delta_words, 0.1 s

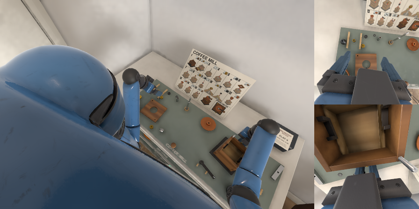R 478 759 228, 0 100 0, -62 1 79, 17. L -18 602 498, 42 82 39, 68 0 -74, 94. Base. Camera 807, 0 84 54, 100 0 0

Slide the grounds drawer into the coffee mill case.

R left 8 near 6 tipaway 0 close 9 B500500500
